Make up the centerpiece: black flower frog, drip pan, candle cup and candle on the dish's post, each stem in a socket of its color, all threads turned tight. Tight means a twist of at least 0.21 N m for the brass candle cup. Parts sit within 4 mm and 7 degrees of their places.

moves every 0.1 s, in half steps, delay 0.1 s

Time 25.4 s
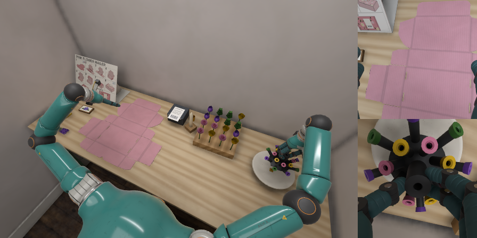C550 R623680343499600500400499508019t500481645i512517646m488516646e589640279 L399649411507577564591522464126t500575645i512426647m488426647e344654350

R500510500
hold
hold
hold
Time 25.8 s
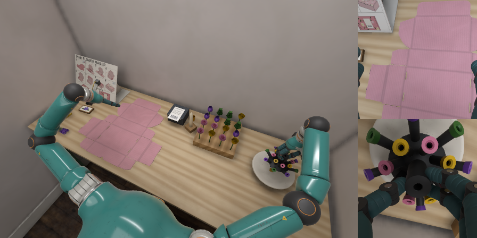C550 R623682343499600499400499508018t500481645i512517646m488516646e589641279 L399649411507577564591522464126t500575645i512426647m488426647e344654350

hold
hold
R500508500
R498520499503500499500
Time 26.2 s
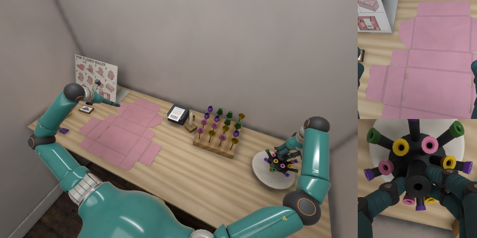C550 R623682343499600499400499508018t500481645i512517646m488516646e589641279 L399649411507577564591522464126t500575645i512426647m488426647e344654350

R499532497
R499540497504500501500
R499546497
R501548498503500499500
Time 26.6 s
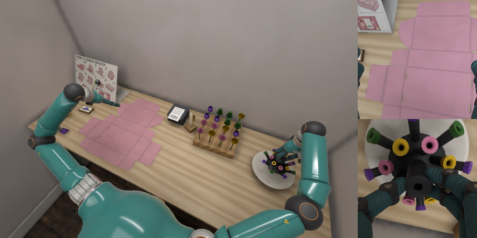C550 R623689342499600501400499508018t500481645i512517646m488516646e591644275 L399649411507576564591522464126t500575645i512426647m488426647e344654350

R500546500
R500542500e505508493
R500536500
R500526500
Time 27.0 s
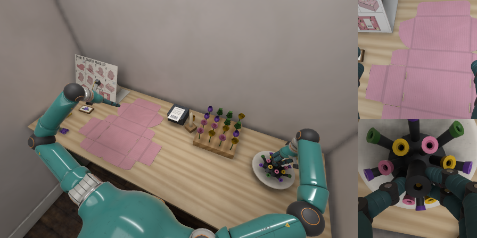C550 R623699342499600502400498508018t500481645i512517646m488516646e593648272 L399649411507576564591522464126t500575645i512426647m488426647e344654350

R500514500
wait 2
R502498501
R500496500
hold
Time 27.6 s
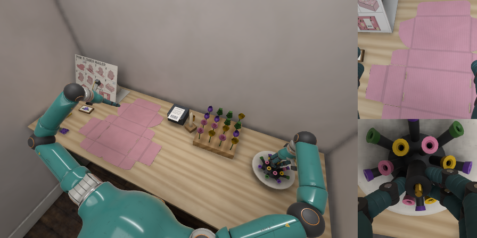C550 R623702342499600502400498508018t500481645i512517646m488516646e593648272 L399649411507577564591522464126t500575645i512426647m488426647e344654350

R500498500
R500500500
R500502500
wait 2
R500498500
R500496500
hold
R498498499
R498500499
